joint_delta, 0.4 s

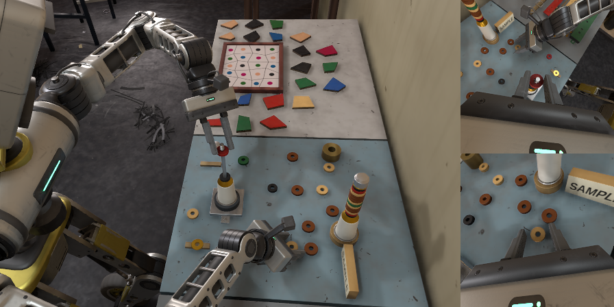R joints 76 18 -94 82 -128 41 39, 582 44 16, 54 45 -71, 64 -76 0, 47. L joints 95 69 -77 122 -73 63 -10, 415 159 219, 30 -58 -75, -89 -46 0, 27. Torso joints 335. Base. Camera 535 -427 848, -12 66 -74, 99 11 -5

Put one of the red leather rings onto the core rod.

L411548472533462385446473 B500500500
